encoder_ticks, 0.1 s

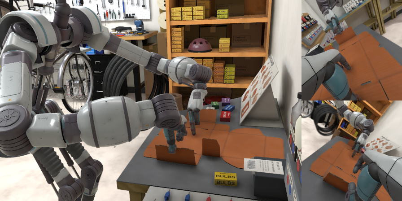R joints 72 51 -52 93 105 -68 -62, 692 -198 73, 1 18 -98, 4 98 18, 18, tips 24 33 131, 25 88 135, 9 55 93. L joints 72 42 -57 97 83 -65 -40, 687 101 22, 0 0 -100, -16 99 0, 63, tips 21 0 154, 21 -114 155, 9 -54 87. Torso joints 460. Base. Camera 992 -1143 591, -36 87 -32, 93 36 -6
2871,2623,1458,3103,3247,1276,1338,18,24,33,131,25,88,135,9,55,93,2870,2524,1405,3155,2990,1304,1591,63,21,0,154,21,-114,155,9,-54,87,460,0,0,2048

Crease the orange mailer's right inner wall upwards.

2876,2600,1453,3107,3230,1282,1362,18,24,33,133,25,88,135,9,54,93,2864,2521,1401,3144,2988,1309,1582,46,22,-14,155,22,-101,156,9,-54,83,459,0,0,2048
